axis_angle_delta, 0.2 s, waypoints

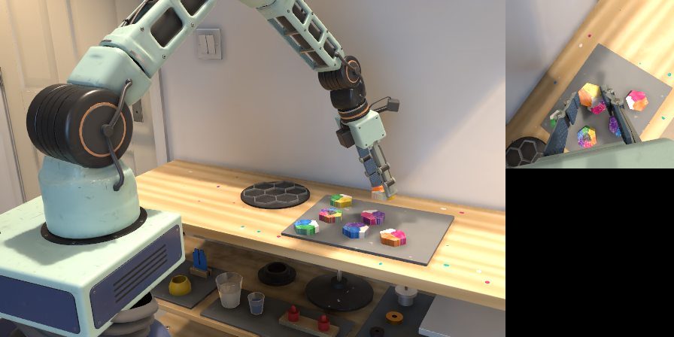R 632 -292 94, 27 -28 -92, -73 -69 -1, 49. Camera -522 -522 531, 85 41 -32, 42 -91 -5

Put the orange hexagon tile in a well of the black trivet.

position: 0.1 5.6 0.8; rotation: 0.06 0.29 0.96 2.1; gripper: 4.0
